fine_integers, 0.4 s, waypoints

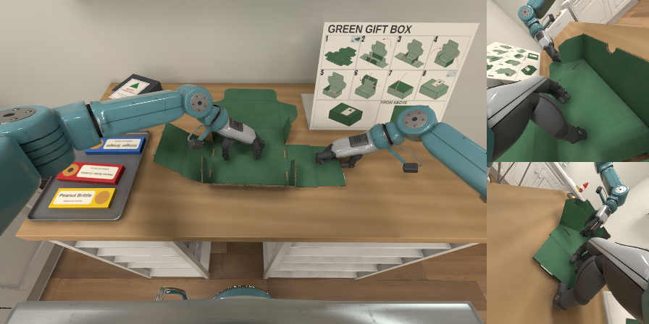R 481 -257 0, 12 12 -99, 7 99 13, 28, tips 16 17 107, 16 77 107, 6 43 75. L 503 4 17, 1 0 -100, -9 100 -1, 69, tips 16 -4 124, 21 -88 125, 5 -87 125. Base. Head 0 54. Camera 126 0 511, 58 0 -81, 0 -100 0
48054,-25690,-34,1144,30227,1882,2833,1556,1661,10664,1621,7664,10724,603,4324,7468,50297,449,1674,-1412,31333,-79,6926,1576,-367,12427,2144,-8837,12522,455,-8748,12474,0,0,0,1,9503

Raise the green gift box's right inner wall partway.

48104,-25153,233,1138,30249,1927,2712,1579,1692,10596,1614,7698,10724,600,4372,7449,50168,738,518,-1389,31385,-52,6725,1536,-532,12455,2145,-8901,12524,425,-8844,12553,0,-3,0,107,9460
